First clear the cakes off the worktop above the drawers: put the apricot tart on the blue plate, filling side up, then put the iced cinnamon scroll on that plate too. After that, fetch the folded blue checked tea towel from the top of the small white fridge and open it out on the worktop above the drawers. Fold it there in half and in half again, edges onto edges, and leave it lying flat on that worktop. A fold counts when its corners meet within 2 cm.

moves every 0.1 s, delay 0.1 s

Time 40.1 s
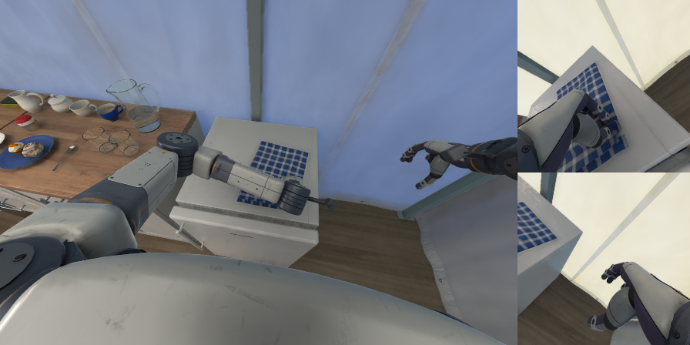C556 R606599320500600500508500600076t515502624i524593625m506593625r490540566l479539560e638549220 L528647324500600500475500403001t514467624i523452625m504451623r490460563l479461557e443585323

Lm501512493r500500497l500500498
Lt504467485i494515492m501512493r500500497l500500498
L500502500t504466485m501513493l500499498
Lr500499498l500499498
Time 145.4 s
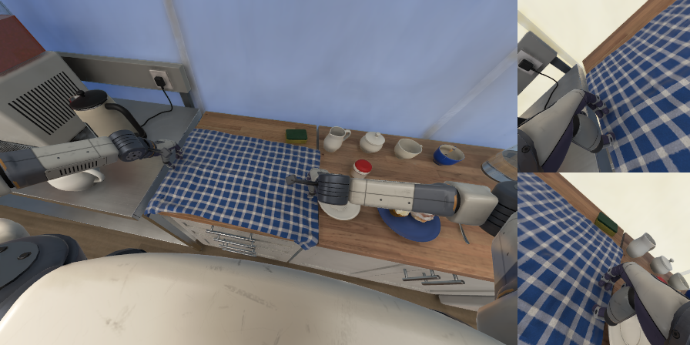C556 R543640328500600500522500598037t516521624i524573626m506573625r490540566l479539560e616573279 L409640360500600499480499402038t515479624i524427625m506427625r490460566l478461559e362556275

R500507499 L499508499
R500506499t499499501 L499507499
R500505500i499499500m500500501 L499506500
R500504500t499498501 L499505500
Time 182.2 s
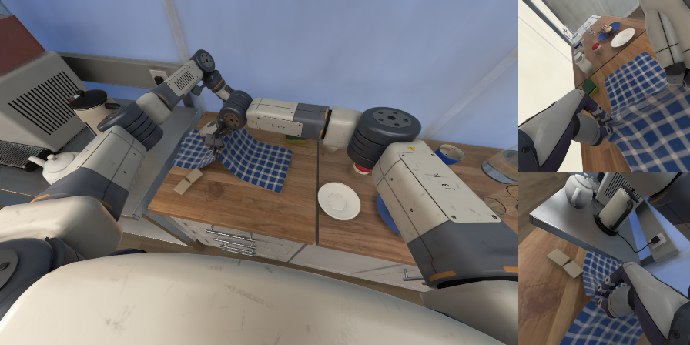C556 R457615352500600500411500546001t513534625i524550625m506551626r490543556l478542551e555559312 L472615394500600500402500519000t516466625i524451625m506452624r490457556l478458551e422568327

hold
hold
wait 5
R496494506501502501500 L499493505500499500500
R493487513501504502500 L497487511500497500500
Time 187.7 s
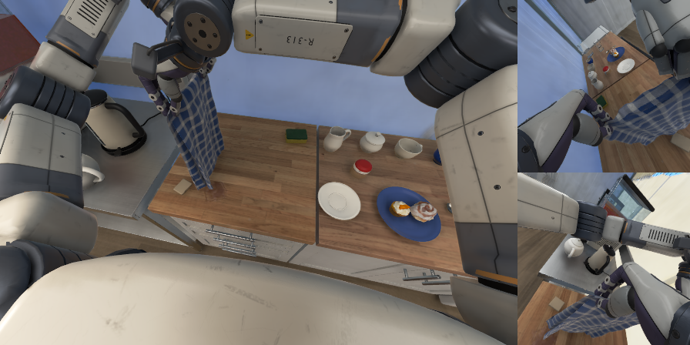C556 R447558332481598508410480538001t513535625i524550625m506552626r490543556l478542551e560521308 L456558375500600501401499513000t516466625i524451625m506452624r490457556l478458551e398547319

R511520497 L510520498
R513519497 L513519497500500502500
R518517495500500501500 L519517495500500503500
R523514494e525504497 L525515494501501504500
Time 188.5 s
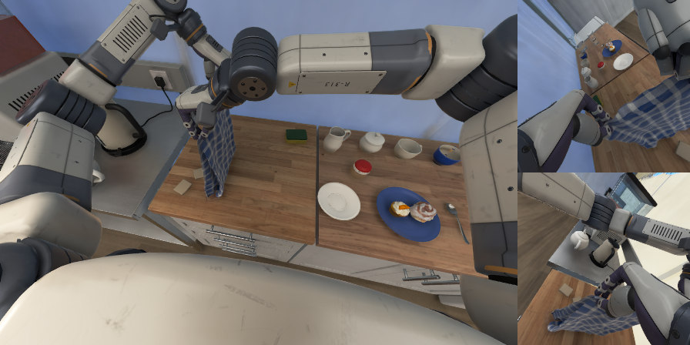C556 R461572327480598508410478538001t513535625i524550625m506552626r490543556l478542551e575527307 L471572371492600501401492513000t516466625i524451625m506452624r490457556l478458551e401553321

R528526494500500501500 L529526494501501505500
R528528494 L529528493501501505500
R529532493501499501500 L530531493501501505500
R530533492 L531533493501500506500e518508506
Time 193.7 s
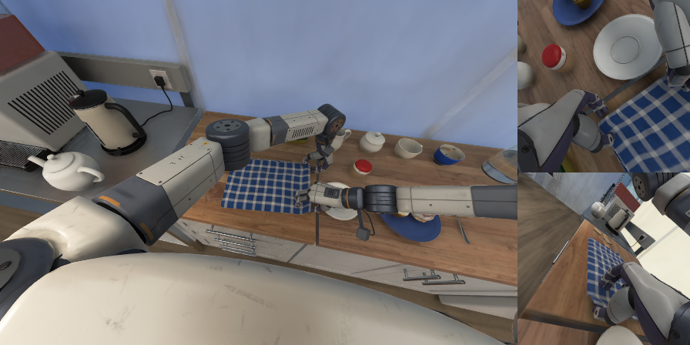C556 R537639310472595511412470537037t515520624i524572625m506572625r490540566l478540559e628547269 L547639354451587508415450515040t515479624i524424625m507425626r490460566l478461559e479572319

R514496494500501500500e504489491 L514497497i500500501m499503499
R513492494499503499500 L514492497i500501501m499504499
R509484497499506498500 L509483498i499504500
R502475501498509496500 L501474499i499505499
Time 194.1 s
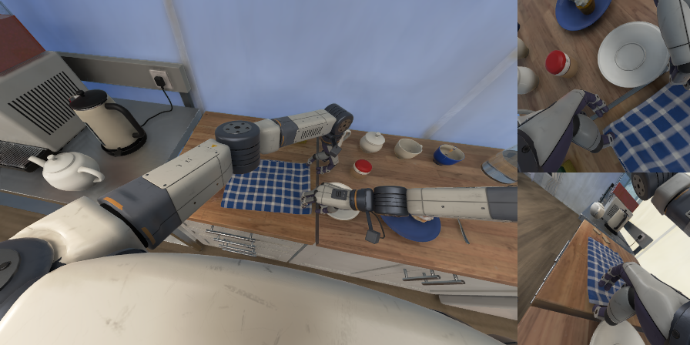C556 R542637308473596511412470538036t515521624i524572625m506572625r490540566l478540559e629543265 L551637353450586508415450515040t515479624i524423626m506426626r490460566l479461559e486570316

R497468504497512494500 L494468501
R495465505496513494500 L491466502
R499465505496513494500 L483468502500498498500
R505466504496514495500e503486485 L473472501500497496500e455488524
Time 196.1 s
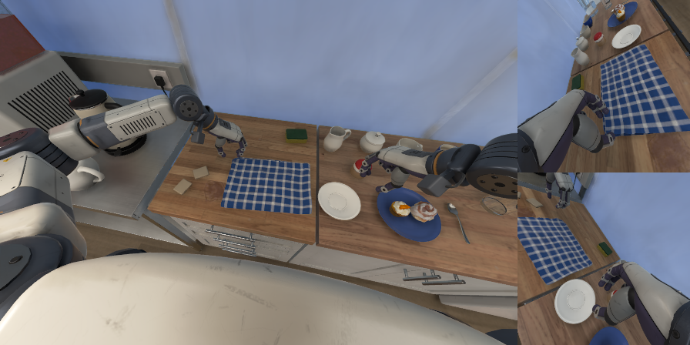C556 R573595310498600502466498594036t515521624i524572625m506572625r490540566l478540559e638544225 L469614349492600500404492474037t515479624i523427625m506427625r490460566l479461559e380566302

R511492500498505499500 L453514500500493496500
R508495501499504499500 L458518501500494497500
R505498501 L463521501500495498500
R502499501 L467523501500496499500
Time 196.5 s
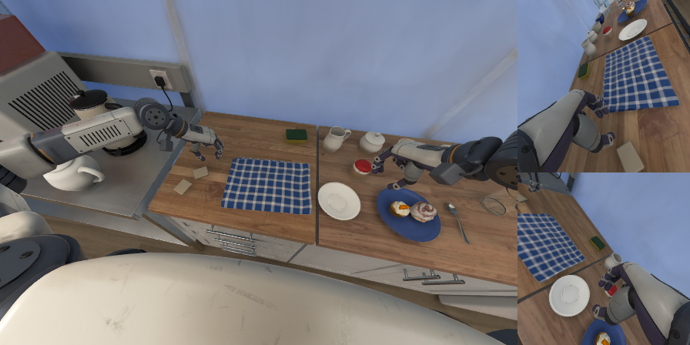C556 R578592311499600499474500597036t515521624i524572625m506572625r490540566l478540559e638544224 L450619349499600500407499465037t515479624i523427625m506427625r490460566l479461559e369563287

L472522502500496500500
L479518502500497500500
L487512501500498500500
L494505500
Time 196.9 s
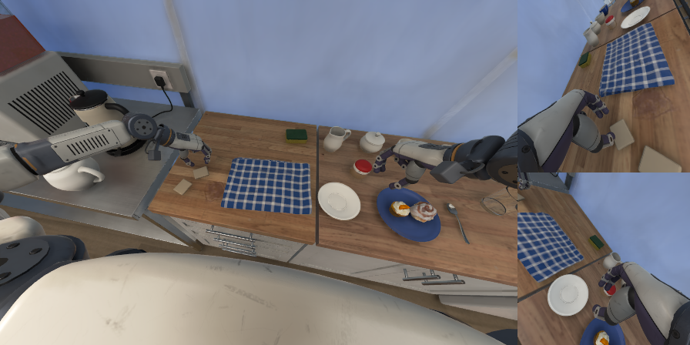C556 R578591311500600500475500597036t515521624i524572625m506572625r490540566l478540559e638544224 L439627349500600500408500460037t515479624i523427625m506427625r490460566l479461559e365561281

hold
L500500500
hold
Lt500507500i500494500m500494500
Lt500518500i500482500m500482500
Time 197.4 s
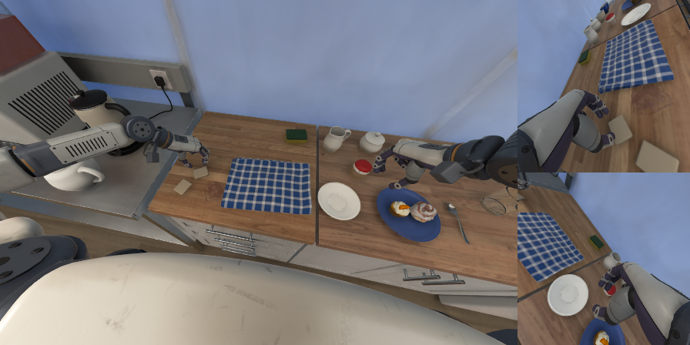C556 R578591311500600500475500597036t515521624i524572625m506572625r490540566l478540559e638544224 L437629349500600500409500459037t515479624i523427625m506427625r490460566l479461559e365561280

hold
hold
hold
hold
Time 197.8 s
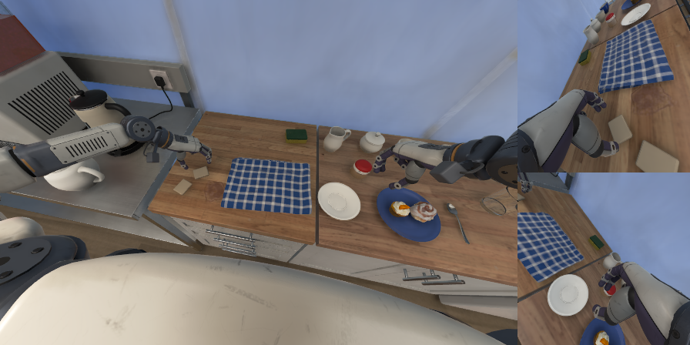C556 R578591311500600500475500597036t515521624i524572625m506572625r490540566l478540559e638544224 L437629349500600500409500459070t515495624i523410625m506410626r490460566l479461559e365561280

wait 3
L500504500
L500508500
L499511500
L499511500
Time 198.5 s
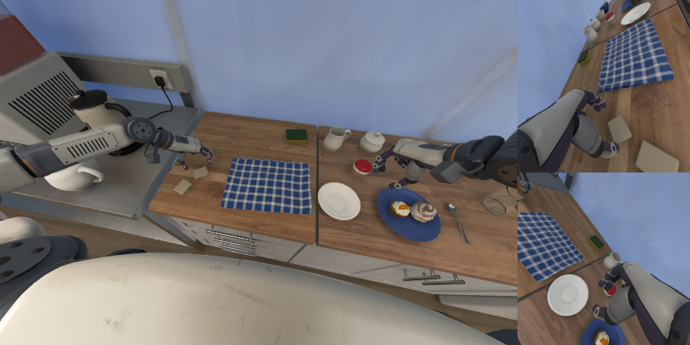C556 R578591311500600500475500597036t515521624i524572625m506572625r490540566l478540559e638544224 L437630349500600500409500459073t515497624i523410625m506410625r490460566l479461559e365562280

L499511500
L500510500
L500510501500499500500
L500511501
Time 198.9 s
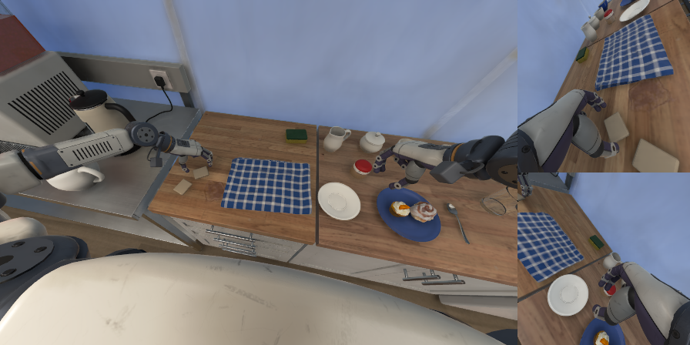C556 R578591311500600500475500597036t515521624i524572625m506572625r490540566l478540559e638544224 L437634349500600500409500459073t515497624i523410625m506410625r490460566l479461559e366563280

L499511500
L499511500
L499510500
L499509500
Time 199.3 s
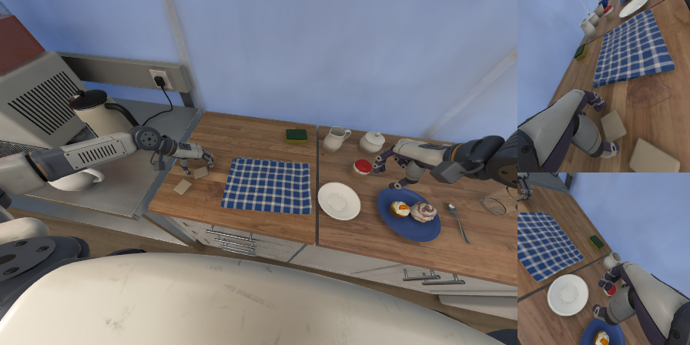C556 R578591311500600500475500597036t515521624i524572625m506572625r490540566l478540559e638544223 L436639350500600500409500458073t515497624i523410625m506410625r490460566l479461559e366565281

L500506500
L500503500
hold
hold
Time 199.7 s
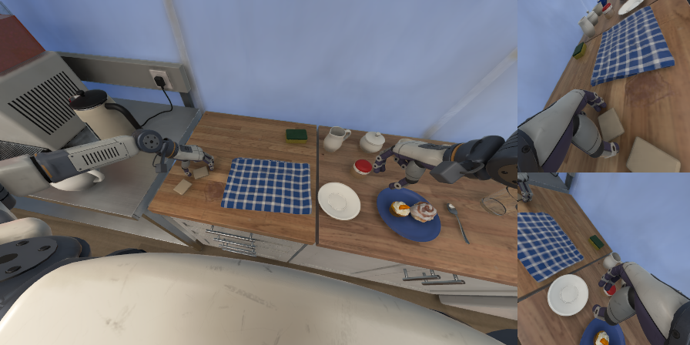C556 R578591311500600500475500597036t515521624i524572625m506572625r490540566l478540559e638544223 L436641350500600500409500458073t515497624i523410625m506410625r490460566l479461559e367566281

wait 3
L500501500
hold
hold
L500501500
hold
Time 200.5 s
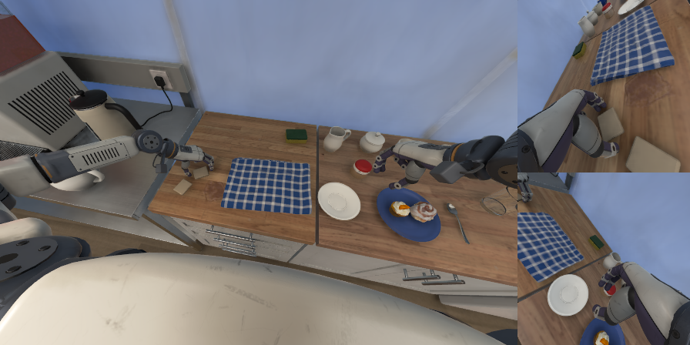C556 R578591311500600500475500597036t515521624i524572625m506572625r490540566l478540559e638544224 L436642350500600500409500458073t515497624i523410625m506410625r490460566l479461559e367566281

hold
hold
Lt500487500i500512500m500512500
hold
Li500511500m500511500
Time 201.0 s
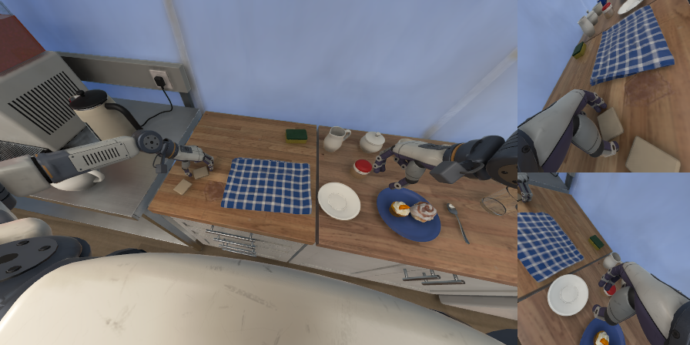C556 R578591311500600500475500597036t515521624i524572625m506572625r490540566l478540559e638544224 L436642350500600500409500458069t515495624i523412625m506411626r490460566l479461559e367566281

Li500501500m500501499r500500499
Lt500494500i500502500m500502499r500500497l500500498
hold
Li500503500r500500497l500500497
Lt500495500i500503500m500503500r500500497
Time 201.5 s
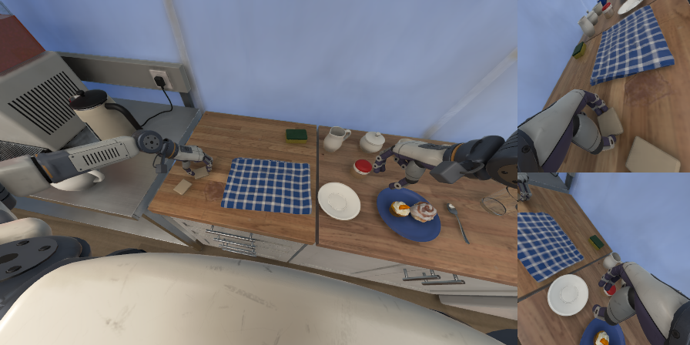C556 R578591311500600500475500597036t515521624i524572625m506572625r490540566l478540559e638544224 L436642350500600500409500458047t515483624i523421625m506421625r490460564l479461558e367566281

Lt500496499i500503500m500503500l501499498
Lr500499498l500499498
Lt500498500i500502500m500502500
Lt500499500r499499500l500499500
Lr499500501l500500501
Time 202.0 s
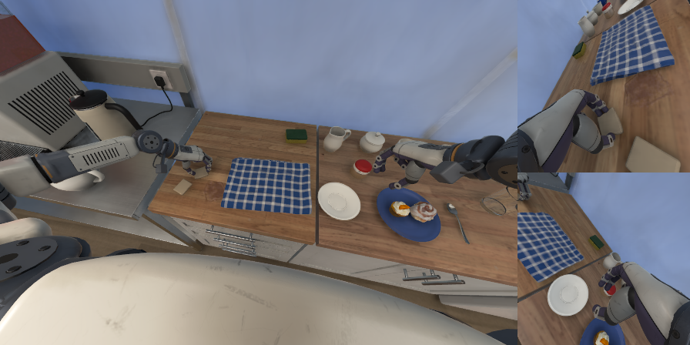C556 R578591311500600500475500597036t515521624i524572625m506572625r490540566l478540559e638544224 L436642350500600500409500458042t515480624i524424625m506424625r490459561l479460555e367566281

Lt500499500r500500502l500501502
Lr500500502
Lt501500500r500500502l501501502
L500497500500498500500r500500502
L499494500500496500500
L497494501500493500500t500499500l500500501
L496496501500491500500r500500501
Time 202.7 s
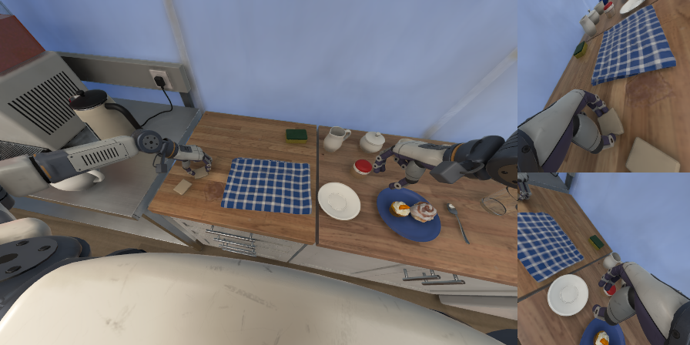C556 R578591311500600499475500597036t515521624i524572625m506572625r490540566l478540559e638544223 L436641350500600500410500457042t516481624i524424625m506424625r490459564l479461558e366565281

L495498501500488500500
L494499501500485500500
L493500502500483500500
L493500502501483500500
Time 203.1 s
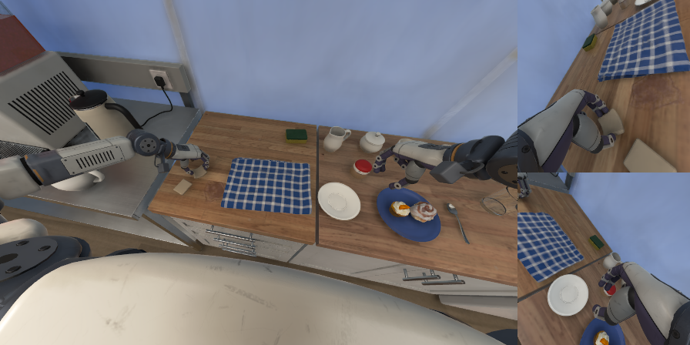C556 R578591311500600500475500597036t515521624i524572625m506572625r490540566l478540559e638544224 L435640350500600500417500445042t516481624i524425625m506424625r490459565l479461558e365563279

L493500502501484500500
L494500502500484500500
L494500502500483500500
L493500502500483500500
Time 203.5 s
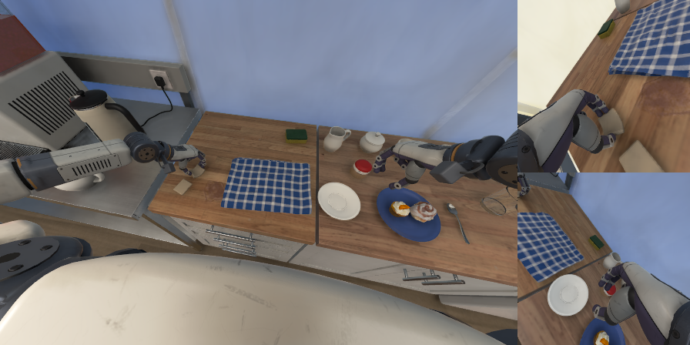C556 R578591311500600500475500597036t515521624i524572625m506572625r490540566l478540559e638544224 L431640351500600500433500426042t516481624i524425625m506424625r490459565l479461558e364562276

L493500502500483500500
L493500502500483500500
L494500502500483500500
L494500502500483500500
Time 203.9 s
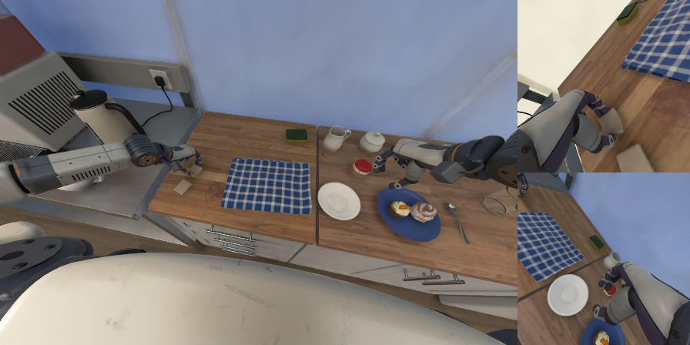C556 R578591311500600500475500597036t515521624i524572625m506572625r490540566l478540559e638544224 L429640352500600500452500412042t516481624i524425625m506424625r490459565l479461558e363562275

L494500502500484500500
L493500502500484500500
L494500502500486500500
L496502501499488500500
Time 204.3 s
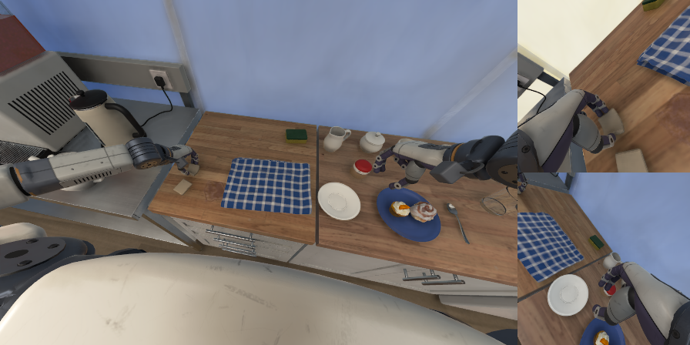C556 R578591311500600500475500597036t515521624i524572625m506572625r490540566l478540559e638544224 L426639353500600501473501404042t516481624i524425625m506424625r490459565l479461558e363562275

L497503500499492500500
L498505500500494500500
L498505500500496501500
L499505500500497500500
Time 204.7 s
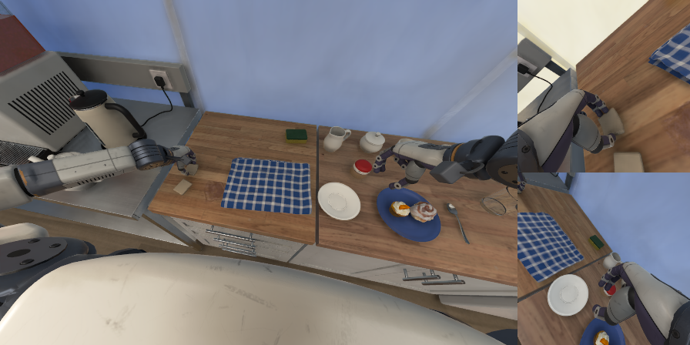C556 R578591311500600500475500597036t515521624i524572625m506572625r490540566l478540559e638544223 L425640353500600500486500401042t516481624i524425625m506424625r490459565l479461558e363564275

L499503501500498500500
hold
hold
hold
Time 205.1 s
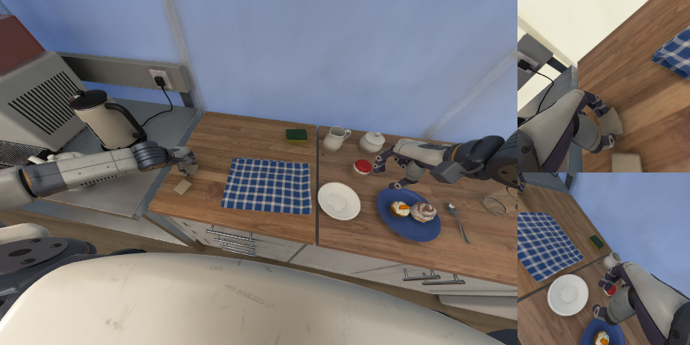C556 R578591311500600500475500597036t515521624i524572625m506572625r490540566l478540559e638544224 L424642353500600500489500401042t515481624i524425625m506424625r490459565l479461558e364565276

Lt499500500i500499500m500499500
Lt500505500i500495500m500495500r500500501l500500501
Lt500510500i500490500m500490500
Lt500511500i500490500m500490500
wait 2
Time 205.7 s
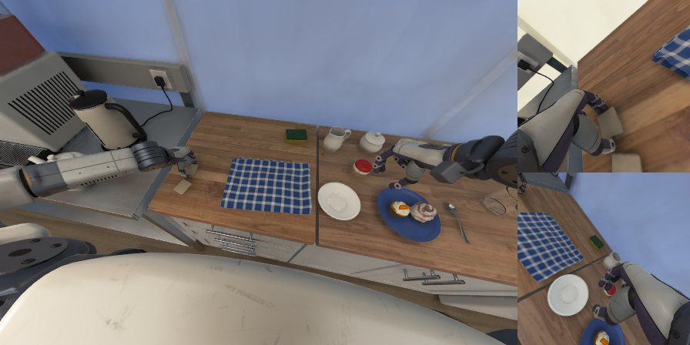C556 R578591311500600500475500597036t515521624i524572625m506572625r490540566l478540559e638544224 L424642353500600500489500401059t515490625i524416626m506416625r490459565l478461559e364565276

hold
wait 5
L500491499
L500481500
L501471500500502500500
